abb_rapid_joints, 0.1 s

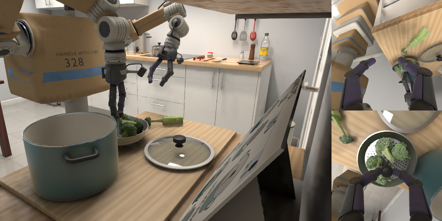R joints 131 10 -126 100 -56 33 -117, 396 -148 105, 0 0 -100, 42 -91 0, 20, tips 0 -18 145, 0 19 145. L joints 125 35 -114 110 -47 38 -19, 353 119 149, -14 -47 -87, 96 -29 0, 52, tips 0 35 146, 0 -34 147. Torso joints 455. Base. Camera 870 -644 341, -50 80 -32, 85 53 2
T_ROB_R: MoveAbsJ [131.0,10.3,-125.9,100.3,-55.6,32.7,-117.1], vmax, fine, tool0;
T_ROB_R: g_MoveTo 20.5;
T_ROB_R: Set_thumb [0.0,-18.3,144.8];
T_ROB_R: Set_index [0.0,18.8,145.1];
T_ROB_L: MoveAbsJ [125.4,34.7,-113.9,109.6,-46.7,37.6,-19.0], vmax, fine, tool0;
T_ROB_L: g_MoveTo 52.4;
T_ROB_L: Set_thumb [0.0,34.6,145.8];
T_ROB_L: Set_index [0.0,-34.4,146.5];
Set_torso [455.0];
Set_base [0.0,0.0,0.0];

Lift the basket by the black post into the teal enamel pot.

T_ROB_R: MoveAbsJ [127.9,11.7,-122.0,99.4,-60.4,31.2,-92.7], vmax, fine, tool0;
T_ROB_R: g_MoveTo 5.9;
T_ROB_R: Set_thumb [0.0,5.2,134.0];
T_ROB_R: Set_index [0.0,-15.1,127.0];
T_ROB_L: MoveAbsJ [125.5,34.7,-113.8,109.7,-46.8,37.6,-18.9], vmax, fine, tool0;
T_ROB_L: g_MoveTo 52.6;
T_ROB_L: Set_index [0.0,-34.8,146.5];
Set_base [0.1,0.2,0.0];
